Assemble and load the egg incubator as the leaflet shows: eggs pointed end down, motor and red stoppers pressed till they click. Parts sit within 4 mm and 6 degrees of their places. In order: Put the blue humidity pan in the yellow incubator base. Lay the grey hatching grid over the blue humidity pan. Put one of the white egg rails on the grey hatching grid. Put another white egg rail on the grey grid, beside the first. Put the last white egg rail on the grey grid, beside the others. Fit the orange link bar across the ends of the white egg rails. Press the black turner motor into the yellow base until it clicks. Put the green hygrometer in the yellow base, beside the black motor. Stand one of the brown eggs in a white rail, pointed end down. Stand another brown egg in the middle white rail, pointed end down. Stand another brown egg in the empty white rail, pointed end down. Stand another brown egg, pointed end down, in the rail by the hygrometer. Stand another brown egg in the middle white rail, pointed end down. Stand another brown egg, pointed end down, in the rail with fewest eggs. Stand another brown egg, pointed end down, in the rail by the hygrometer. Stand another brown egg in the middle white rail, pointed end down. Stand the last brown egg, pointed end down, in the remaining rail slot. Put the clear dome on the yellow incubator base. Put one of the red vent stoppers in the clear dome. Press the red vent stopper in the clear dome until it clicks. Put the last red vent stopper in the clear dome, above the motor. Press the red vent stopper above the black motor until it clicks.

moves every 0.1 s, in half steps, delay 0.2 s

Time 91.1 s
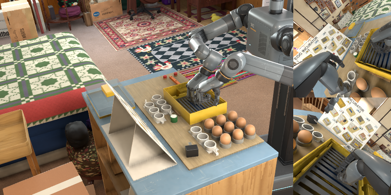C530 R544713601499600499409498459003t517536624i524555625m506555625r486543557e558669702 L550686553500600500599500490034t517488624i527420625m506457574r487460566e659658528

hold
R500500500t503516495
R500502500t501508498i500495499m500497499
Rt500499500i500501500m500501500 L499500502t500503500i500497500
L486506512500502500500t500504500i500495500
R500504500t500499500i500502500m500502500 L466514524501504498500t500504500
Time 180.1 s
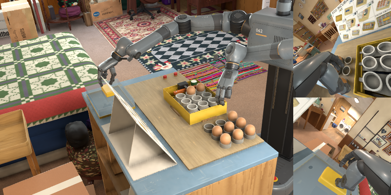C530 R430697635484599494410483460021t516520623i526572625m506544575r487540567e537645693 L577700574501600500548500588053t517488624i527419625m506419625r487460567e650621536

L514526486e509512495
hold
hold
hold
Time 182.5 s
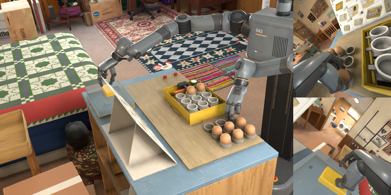C530 R430697635484599494410483460021t516520623i526572625m506544575r487540567e537645694 L581714570500600500548500588037t517481623i526429624m506427625r487460563e652630533

Li500503500r500500497
hold
L501496498i500504500r500499497
L501478498t500491499e502482504
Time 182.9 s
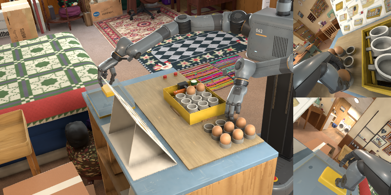C530 R430697635484599494410483460021t516520623i526572625m506544575r487540567e537645694 L581714570500600500548500588036t517481623i526429624m506427625r487459560e652630533

L499456502
L494426508m500505499r500499499
L482406516
L451416536t501490498m500506498r500499499e465460528
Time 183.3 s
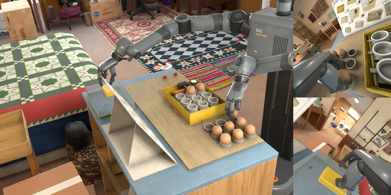C530 R430697635484599494410483460021t516520623i526572625m506544575r487540567e537645694 L580705570500600500548500588036t517481624i526429625m506427625r487458557e654624533

L418440558t501489498i500505499e424474547
L400462569e406490561
L394472572501500498500e405500568
L399476573e412502576
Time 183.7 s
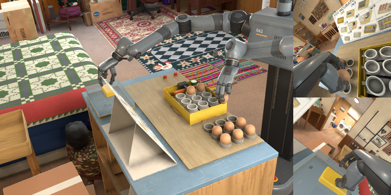C530 R430697635484599494410483460021t516520623i526572625m506544575r487540567e537645694 L565691581500600500547500588036t517480623i526429625m506427625r486457556e641618542

L400476571
L397478572
L398484570502500501500
L404500567e442522599
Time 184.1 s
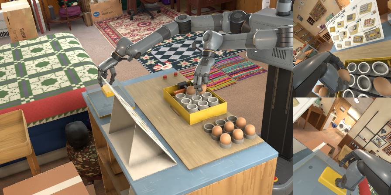C530 R430697635484598494410483460021t516520623i526572625m506544575r487540567e537645694 L543686597502600500547499588036t517480623i526429625m506427625r486457556e623620560

L413520558e452530600
L443546536e469538568
L475566516
L492562501
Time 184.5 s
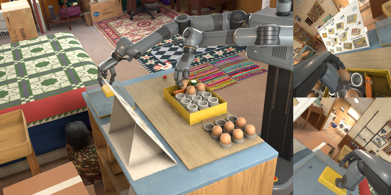C530 R430697636484599494410483460021t516520623i526572625m506544575r487540567e537645694 L526690610503600501547498588036t517480623i526429625m506427625r486457556e612627580

L498546496
L500526497
hold
hold
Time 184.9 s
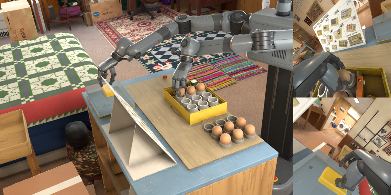C530 R430697635484599494410483460021t516520623i526572625m506544575r487540567e537645694 L524701610501600501547499588036t517480623i526429625m506427625r486457556e611633582

hold
hold
hold
L502508501
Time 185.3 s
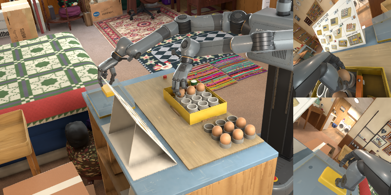C530 R430697635484599494410483460021t516520623i526572625m506544575r487540567e537645694 L524701610501600501547499588036t517480623i526429625m506427625r486457556e611633582

L503514500503500500500t501492499i500503499m500504499
L501512498t500497500i500501500m500502500
L500506497t500501500i500499500m500499500
L500502500t500501500i500499500m500499500
Lt500502500i500498500m500498500
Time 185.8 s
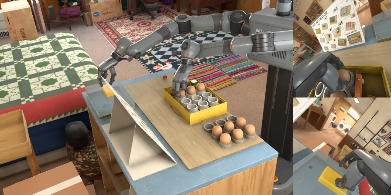C530 R430697635484599494410483460021t516520623i526572625m506544575r487540567e537645694 L525703610501600502547498588037t517481624i526429625m506427625r486457556e611634581

Lt500502500i500497500m500497500
Lt500506500i501493500m500494500r500501502
Lt500505500i501493500r500501505
L500488500t500503500r500501505
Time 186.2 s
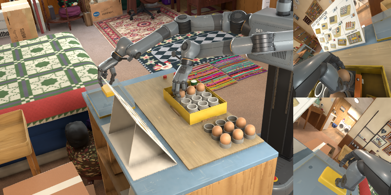C530 R430697635484599494410483460021t516520623i526572625m506544575r487540567e537645694 L525703610501600502547498588042t517483624i526426625m506424625r486457556e611634581

L502470501r500501505
L506454489t500501500i500498500m500498500r500501505
L518448468498502499500r500501505e516462464
L533458439498504499500e528460436
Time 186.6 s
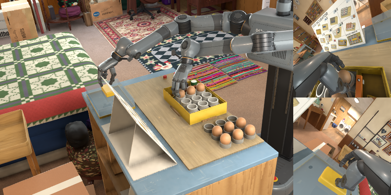C530 R430697635484599494410483460021t516520623i526572625m506544575r487540567e537645694 L525699610501600502548498588051t517487624i527420625m506420625r487459562e612631580

L548478408500506500500e546464406
L557502392500506500500
L560516389498506499500
L559522391498506499500
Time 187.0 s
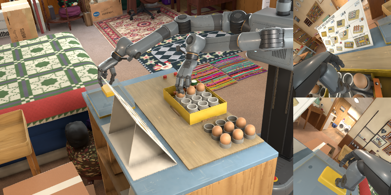C530 R430697636484599494410483460021t516520623i526572625m506544575r487540567e537645694 L532692594501600501550499586053t517488624i527419625m506418625r487460567e621624561

L556524394500506500500e572496422
L559524391500506500500e575496432
L560522389498506499500e581498437
L557524392498506499500e578502447
